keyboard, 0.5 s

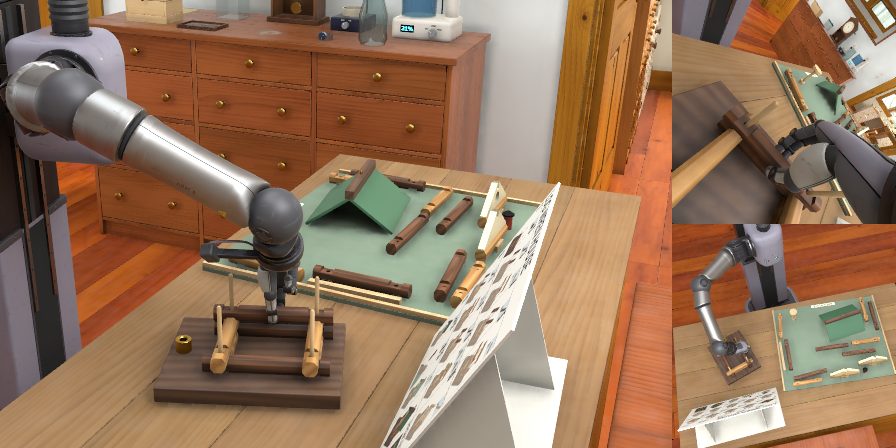R -77 581 1077, -1 100 -6, 5 6 100, 16, tips 12 26 104, 20 54 105, 5 54 105, -8 36 47. Base. Camera 643, 1 38 92, 100 -2 0

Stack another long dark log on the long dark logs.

> z7 thumb -1 -15 3 index 1 10 2 middle 0 10 2
